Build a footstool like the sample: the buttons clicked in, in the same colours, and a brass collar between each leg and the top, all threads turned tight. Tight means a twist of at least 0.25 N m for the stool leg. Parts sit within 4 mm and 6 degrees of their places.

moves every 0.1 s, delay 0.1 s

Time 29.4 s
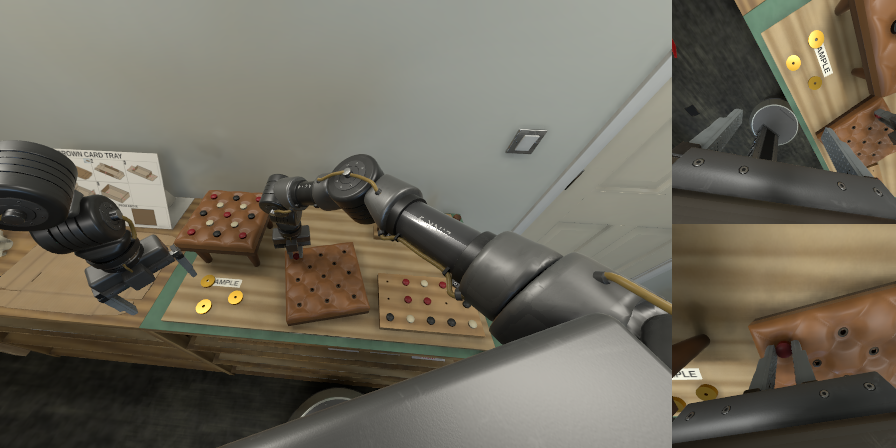C549 R469670360500600500599500512022e515571330 L411618304500600500571500570110e366526270 E484549

R501506499
R501505500
R500507500
R501509500
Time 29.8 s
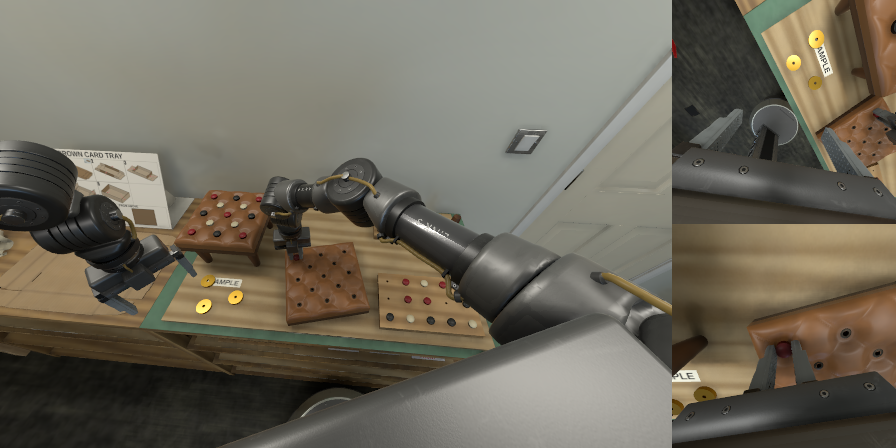C549 R469671360500600500599500512022e514572329 L411618304500600500571500570110e366526271 E484549

R501511500
R501512500
R500501502
R500501501
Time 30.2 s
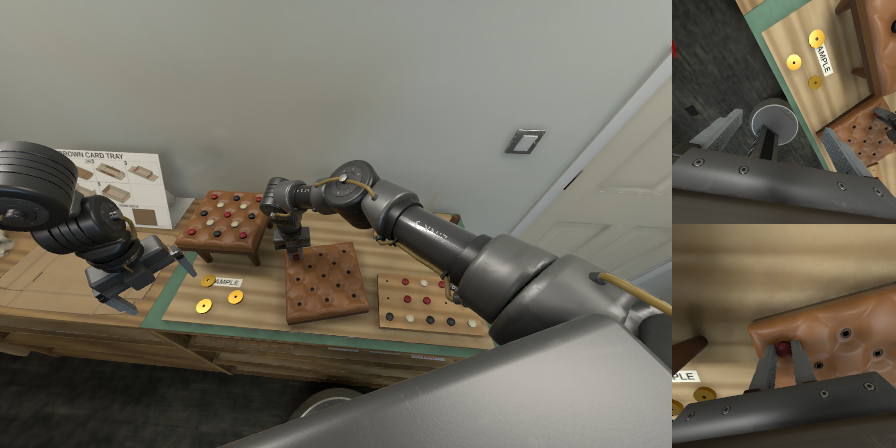C549 R469671360500600500599500512022e514572330 L411618304500600500571500570110e366526271 E484549

hold
hold
hold
hold
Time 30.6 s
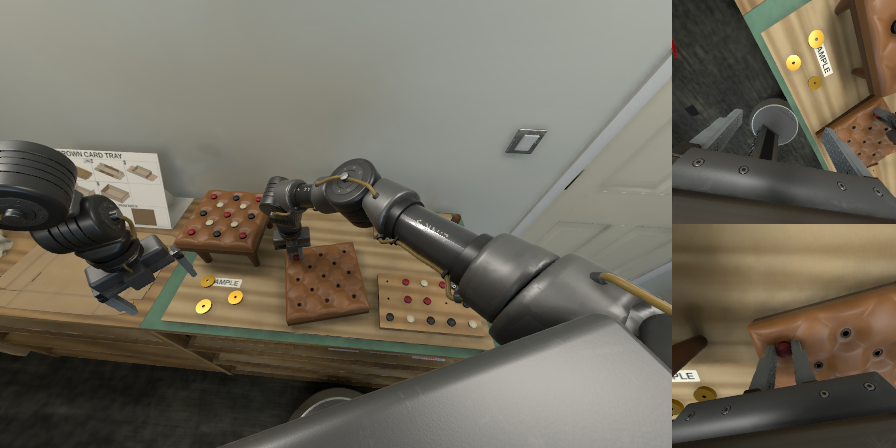C549 R469671360500600500599500512022e514572329 L411618304500600500571500570110e366526270 E484549

R501501501501500500510
R501501500
hold
R502502500500500499500
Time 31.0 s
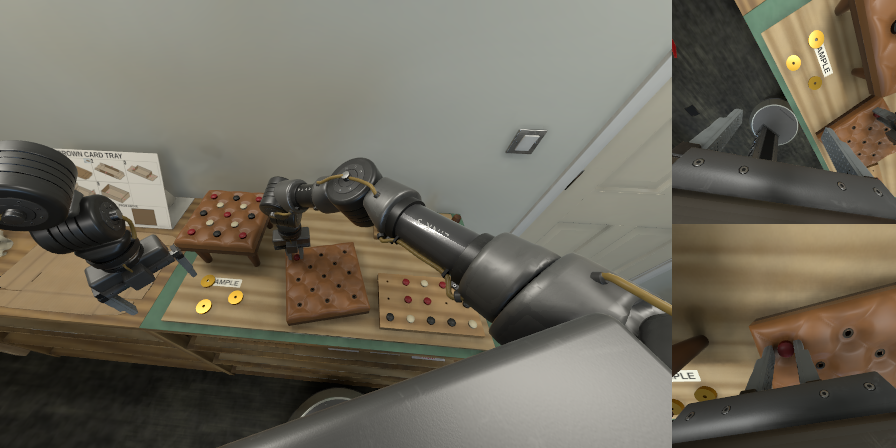C549 R469671359500600500599500512031e515571329 L412618304500600500571500570110e367526270 E484549

R503500500
R508491497
R515479492
R528480483
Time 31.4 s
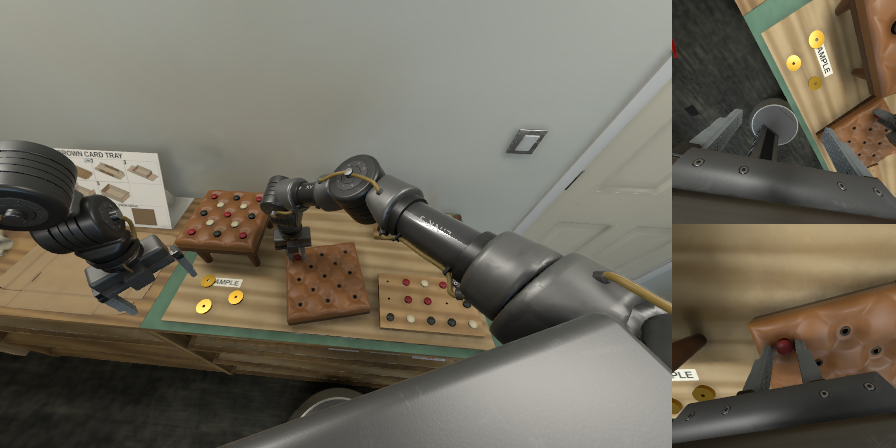C549 R472667358500600500599500512032e520568333 L412619304500600500571500570110e367526270 E484549

R541490473
R550499467
R551500467
R551501466
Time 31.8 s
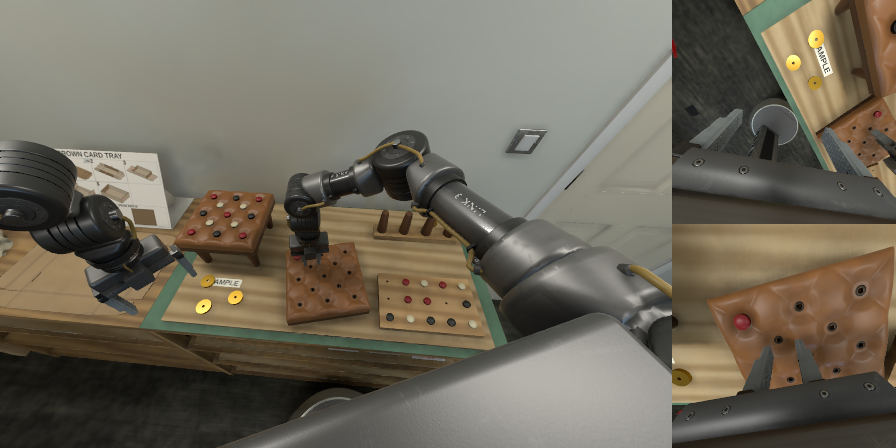C549 R489665347500600501599500513032e541564342 L411618304500600500571500570110e366526270 E484549

R551501466e547498509
R551501466e544499506
R551501467e543499504
R552502466
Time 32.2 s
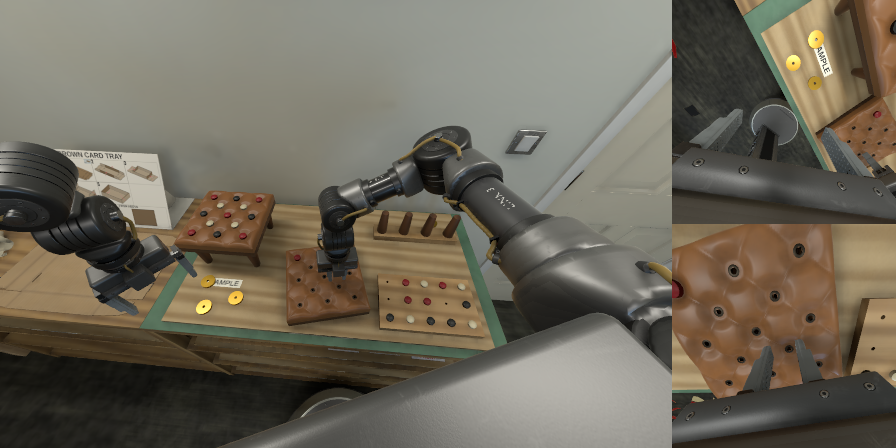C549 R509666333500600501599500512032e560564345 L412619304500600500571500570110e366526270 E484549

R551501467
R551501466
R550501467
R548501469
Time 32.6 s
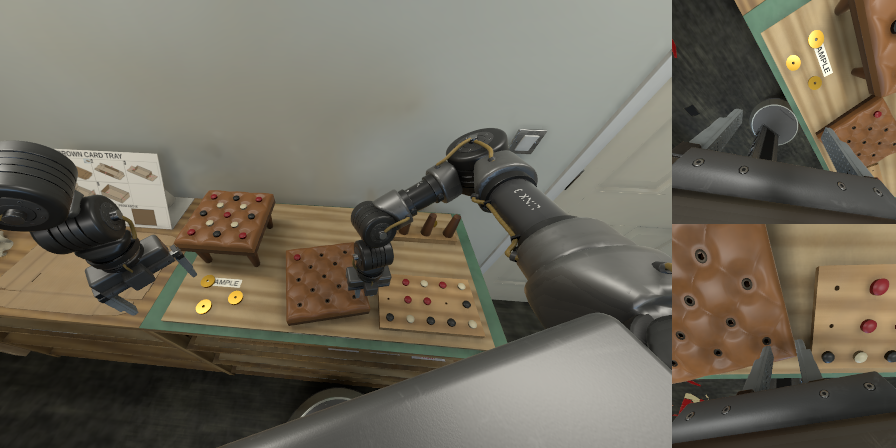C549 R530666320500600501599500512032e577566344 L411619304500600500571500570110e366526270 E484549

R542501473e533503494
R531505479
R520509486
R510509493
